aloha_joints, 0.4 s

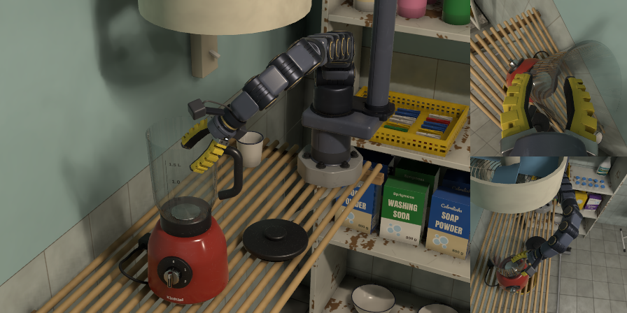R joints -25 22 7 2 131 -31 36, 600 -39 349, 23 -65 -73, -61 -68 41, 40. Camera 1660 614 1044, -77 -41 -49, -47 88 -1
[-0.428, 0.390, 0.128, 0.033, 2.295, -0.544, 0.629, 0.45]

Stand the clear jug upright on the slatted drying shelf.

[-0.457, 0.382, 0.152, 0.064, 2.275, -0.517, 0.695, 0.43]
